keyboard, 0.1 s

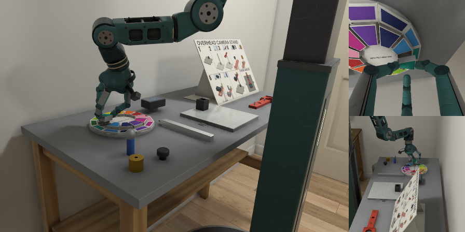R -201 257 778, -39 90 18, -89 -31 -33, 33, tips 0 -27 153, 25 14 152, -16 9 149. Base. Camera 317, 2 32 95, 100 -5 0

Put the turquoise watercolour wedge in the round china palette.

> a1 f6 x15
